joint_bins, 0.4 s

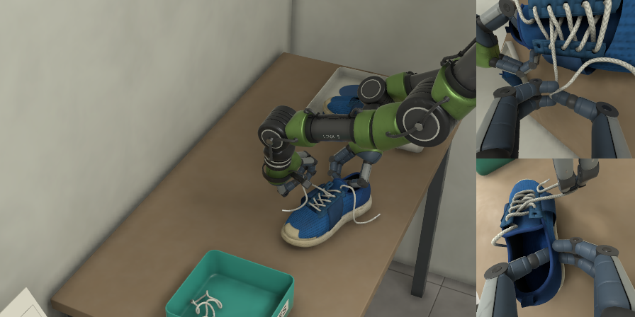R joints -11 8 57 56 -81 11, 485 14 54, 37 56 -74, 83 -56 -1, 1, tips 0 -11 128, 12 5 128, -12 10 132. L joints -6 23 49 9 -65 -112, 555 57 82, -19 -69 -69, 38 60 -70, 0, tips 0 3 128, 12 -4 129, -12 -5 130. Torso joints 822. Base. Camera 23 1438 1213, 37 -72 -59, -89 -45 -1

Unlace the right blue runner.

128 129 127 128 128 128 0 128 128 128 128 128 128 128 128 128 119 121 128 126 130 189 0 128 126 127 128 129 127 128 130 127 128 128 128 128
